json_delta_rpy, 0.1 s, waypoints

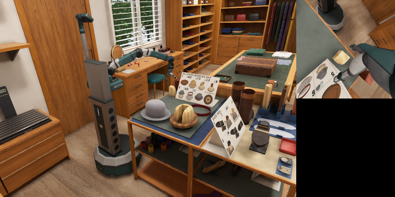R 575 -424 962, 10 -59 -80, -14 79 -60, 96, tips 16 0 125, 25 136 105, 4 143 112. Base. Camera -1115 -1558 1698, 67 61 -42, 65 -76 -6

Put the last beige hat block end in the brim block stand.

{"arm": {"position": {"x": -0.1, "y": -0.1, "z": -14.1}, "rotation": {"roll": 0.2, "pitch": 0.2, "yaw": -0.7}, "thumb": {"thumb_x": -0.4, "thumb_y": 0.2, "thumb_z": 0.1}, "index": {"index_x": 0.7, "index_y": 1.4, "index_z": -1.6}, "middle": {"middle_x": -0.1, "middle_y": 0.3, "middle_z": -0.2}}, "base": {"forward": 0.2, "left": 0.0, "turn_left": 0.0}}
